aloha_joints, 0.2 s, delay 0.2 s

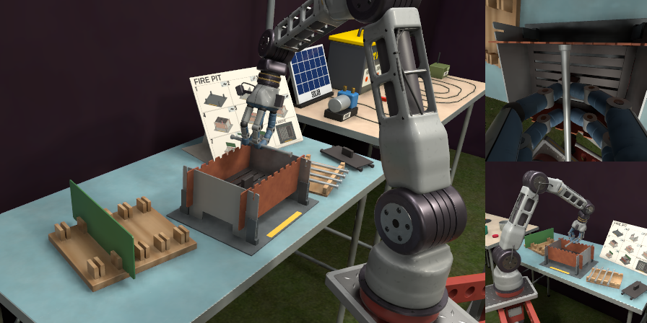R joints 84 21 102 18 68 54, 435 -478 186, 28 19 -94, -79 -51 -33, 4, tips 18 -10 146, 18 11 146, -18 11 146, -18 -10 146. Torso joints 293. Base. Camera 972 585 681, -39 -82 -42, -91 41 6
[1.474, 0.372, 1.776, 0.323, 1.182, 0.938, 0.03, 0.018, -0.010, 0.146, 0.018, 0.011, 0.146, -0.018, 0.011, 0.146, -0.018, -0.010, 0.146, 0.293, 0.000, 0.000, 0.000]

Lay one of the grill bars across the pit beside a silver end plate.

[1.300, 0.331, 1.871, 0.373, 1.077, 1.100, 0.00, 0.018, 0.000, 0.142, 0.018, -0.003, 0.140, -0.018, -0.002, 0.141, -0.018, 0.002, 0.140, 0.293, 0.000, 0.000, 0.000]
